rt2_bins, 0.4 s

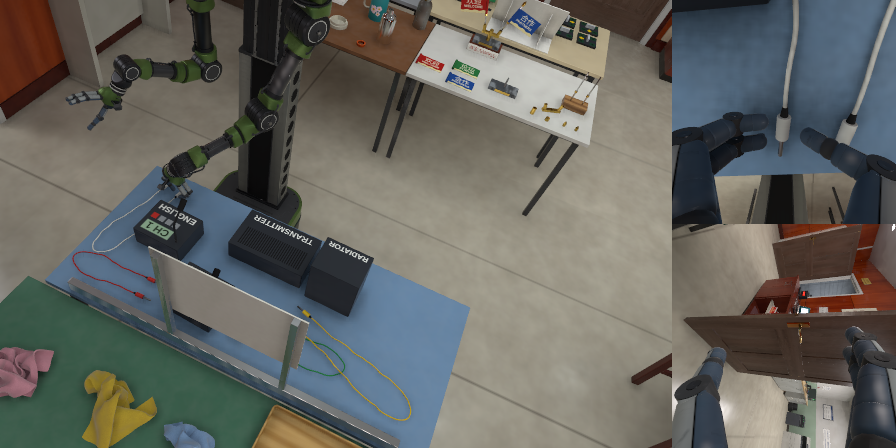R 529 -431 287, 88 -41 -26, 24 -11 97, 126, tips 0 -75 146, 12 74 147, -12 74 147. L 490 -80 13, -5 4 -100, -19 -98 -3, 31, tips 0 24 129, 12 -23 130, -12 -24 131. Base. Camera 1566 795 1631, -61 -12 -78, -39 91 16

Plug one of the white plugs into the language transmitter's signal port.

0 128 128 128 128 128 128 0 128 128 128 128 128 128 128 128 128 128 128 120 128 128 128 192 128 128 128 128 128 128 128 128 128 128 128 128
